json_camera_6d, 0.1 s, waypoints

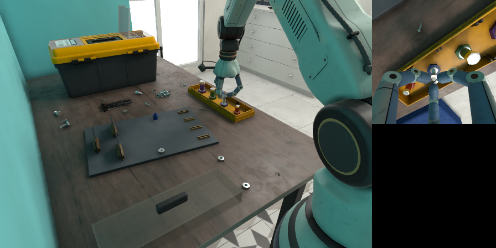R 148 -105 934, 1 84 54, 54 -46 71, 14, tips 0 -15 133, 13 7 133, -13 7 133. Base. Camera 453, -1 -85 -53
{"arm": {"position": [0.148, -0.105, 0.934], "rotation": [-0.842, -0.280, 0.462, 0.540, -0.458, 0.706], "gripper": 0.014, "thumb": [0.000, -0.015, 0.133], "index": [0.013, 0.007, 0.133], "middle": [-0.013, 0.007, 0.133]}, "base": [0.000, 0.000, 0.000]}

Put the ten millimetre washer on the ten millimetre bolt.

{"arm": {"position": [0.148, -0.104, 0.934], "rotation": [-0.842, -0.280, 0.462, 0.540, -0.458, 0.706], "gripper": 0.000, "thumb": [0.000, -0.011, 0.130], "index": [0.008, 0.004, 0.130], "middle": [-0.008, 0.004, 0.130]}, "base": [-0.001, 0.000, 0.000]}
